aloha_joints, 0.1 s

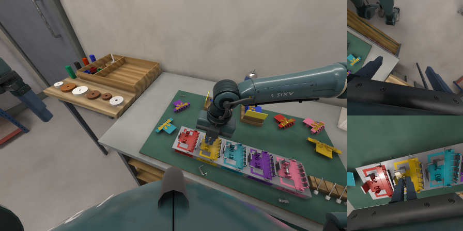R joints 103 38 -113 119 -89 72 100, 378 -132 901, 0 0 -100, -37 -93 0, 7. L joints 3 113 18 123 121 -94 38, 310 342 1105, 0 0 -100, 0 100 0, 110. Torso joints 380. Base. Head 0 46. Camera 110 0 1309, 70 0 -72, 0 -100 0
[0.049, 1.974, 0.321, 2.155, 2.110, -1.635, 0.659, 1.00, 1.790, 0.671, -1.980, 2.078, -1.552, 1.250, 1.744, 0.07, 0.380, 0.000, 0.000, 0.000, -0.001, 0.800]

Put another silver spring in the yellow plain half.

[0.049, 1.974, 0.321, 2.155, 2.110, -1.635, 0.659, 1.00, 1.784, 0.666, -1.980, 2.068, -1.546, 1.250, 1.748, 0.00, 0.380, 0.000, 0.000, 0.000, 0.000, 0.800]
